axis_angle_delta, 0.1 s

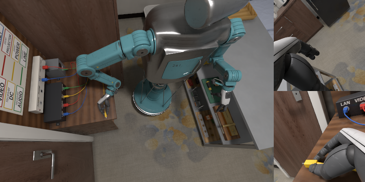R 238 -501 17, 87 1 -50, 2 -100 0, 1, tips 16 36 124, 16 58 126, 7 44 67. L 336 238 127, -6 0 -100, -100 0 6, 96, tips 15 12 123, 21 -106 124, 4 -106 125. Base. Camera 466 -368 994, -33 12 -94, 21 98 5

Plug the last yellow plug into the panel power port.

right position: -0.2 -0.5 2.9; rotation: -0.01 0.00 -1.00 7.8; gripper: 0.0; thumb: 0.0 0.7 -0.1; index: 0.1 -0.7 -0.3; middle: 0.0 0.0 -0.2
left position: 0.0 0.0 0.0
base: 0.0 0.0 0.0
